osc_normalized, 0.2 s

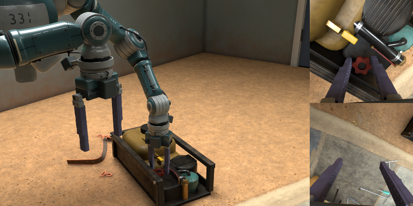R 349 22 376, 0 0 -100, 0 100 0, 80. L 224 347 95, 1 0 -100, 93 37 1, 41. Camera 869 -386 694, -63 70 -35, 75 66 -2

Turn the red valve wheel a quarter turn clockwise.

[0.000, 0.000, 0.000, 0.000, 0.000, 0.000, -1.00, 0.010, 0.004, 0.000, 0.000, 0.000, -0.234, 0.19]
